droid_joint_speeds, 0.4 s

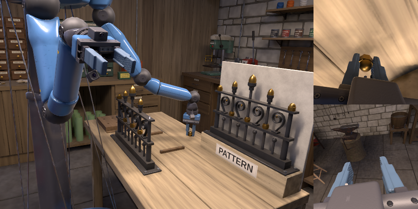R joints 34 10 141 0 -77 0, 498 -501 522, 79 -54 -29, -56 -83 0, 54. L joints 25 27 49 0 -76 64, 534 422 42, -1 0 -100, 100 -2 -1, 25. Torso joints 780. Base. Camera 715 -951 573, -27 93 -25, 96 29 3

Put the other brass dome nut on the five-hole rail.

[0.03, 0.02, -0.07, 0.03, 0.04, -0.01, 0.42, -0.03, 0.01, -0.02, -0.02, 0.00, 0.03, 1.00, 0.000, -0.142, 0.129, 0.161]
